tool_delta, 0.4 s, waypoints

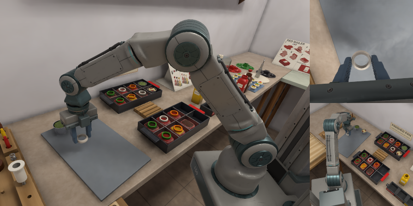R -212 495 512, 0 100 0, 72 0 70, 41. Base. Camera 578, 6 53 85, 99 -12 0

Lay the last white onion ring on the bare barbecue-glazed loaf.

R451639488500500500498 B500500500
